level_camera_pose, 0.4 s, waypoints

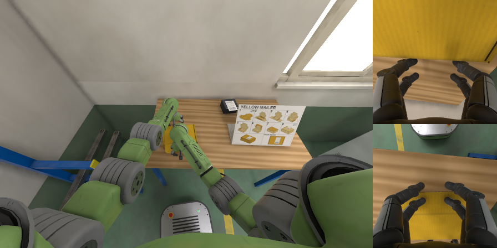R -36 743 338, -1 100 7, -100 0 -10, 39, tips 18 -28 146, 18 27 146, -18 28 146, -18 -28 146. L -86 755 583, 3 97 23, -99 5 -10, 70, tips 19 43 147, 18 -43 146, -18 -43 147, -18 43 147. Base. Head -7 53. Camera 826, 0 80 60, 100 0 0
R491686335499600507400500490039t500500500i500500500m500500500r500500500 L478689396503597523401505490070t500500500i500500500m500500500r500500500 B500500500 E500500

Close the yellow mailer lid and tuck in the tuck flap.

R491693336499600507401500490039m500501501 Lm500499500r500501500
